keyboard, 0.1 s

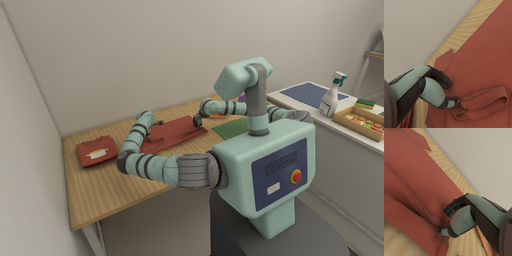R 8 722 1108, 0 100 -1, -49 1 87, 31, tips 12 18 104, 18 61 105, 4 61 106. L -281 722 1024, 0 100 0, 49 0 -87, 30, tips 13 -18 104, 18 -61 105, 3 -61 105. Base. Camera 1523, -2 55 84, 100 4 0

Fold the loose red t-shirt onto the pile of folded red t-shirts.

R> a4 w7 i1 e1 L> a4 r1 w9 i1 x1
